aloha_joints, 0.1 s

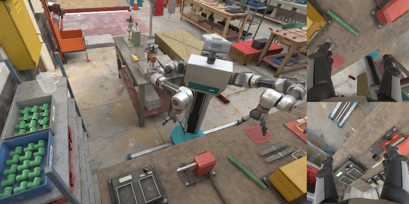R joints 104 20 -90 81 102 -97 -29, 660 -119 301, 0 0 -100, 0 100 0, 126, tips 0 -75 145, 23 74 147, 0 74 147, -23 74 147. L joints 127 47 -114 81 -67 98 -59, 560 316 382, 0 0 -100, 0 -100 0, 126, tips 0 76 145, 23 -74 147, 0 -74 147, -23 -74 147. Torso joints 704. Base. Camera 1381 -40 1143, -71 -23 -67, -34 94 4
[2.212, 0.817, -1.986, 1.413, -1.163, 1.711, -1.036, 1.00, 0.000, 0.076, 0.145, 0.023, -0.074, 0.147, 0.000, -0.074, 0.147, -0.023, -0.074, 0.147, 1.811, 0.356, -1.565, 1.414, 1.781, -1.693, -0.498, 1.00, 0.000, -0.075, 0.145, 0.023, 0.074, 0.147, 0.000, 0.074, 0.147, -0.023, 0.074, 0.147, 0.704, 0.000, 0.000, 0.000]

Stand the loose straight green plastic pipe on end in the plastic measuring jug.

[2.188, 0.834, -1.997, 1.364, -1.187, 1.703, -1.059, 0.90, 0.000, 0.065, 0.145, 0.023, -0.063, 0.147, 0.000, -0.063, 0.147, -0.023, -0.063, 0.147, 1.811, 0.352, -1.566, 1.410, 1.781, -1.693, -0.499, 1.00, 0.000, -0.075, 0.145, 0.023, 0.074, 0.147, 0.000, 0.074, 0.147, -0.023, 0.074, 0.147, 0.704, 0.000, 0.000, 0.000]
